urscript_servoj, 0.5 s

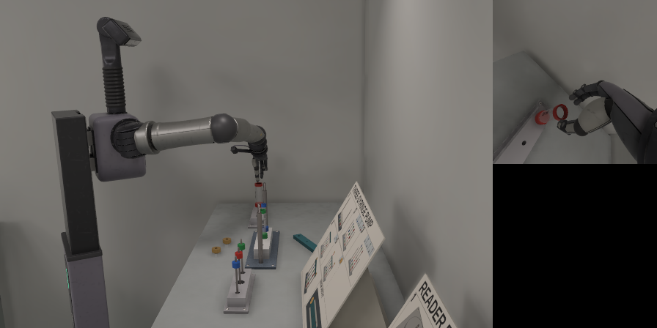R joints 100 38 70 91 -77 -40 -9, 552 -23 149, 0 0 -100, 56 83 0, 41, tips 12 12 104, 20 66 106, 5 66 105, -8 34 55. Torso joints 808. Base. Camera -221 -1709 604, 39 90 -21, 91 -40 -4
servoj([1.7475, 0.6649, 1.2173, 1.5857, -1.3373, -0.6900, -0.1499])
rq_move(125)
set_thumb([0.012, 0.012, 0.104])
set_index([0.020, 0.066, 0.106])
set_middle([0.005, 0.066, 0.105])
set_ring([-0.008, 0.034, 0.055])
set_torso([0.808])
set_base([0.000, 0.000, 0.0000])

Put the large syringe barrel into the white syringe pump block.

servoj([1.7351, 0.6647, 1.2028, 1.5917, -1.3523, -0.6666, -0.1427])
set_index([0.020, 0.065, 0.106])
set_base([0.000, 0.000, 0.0001])
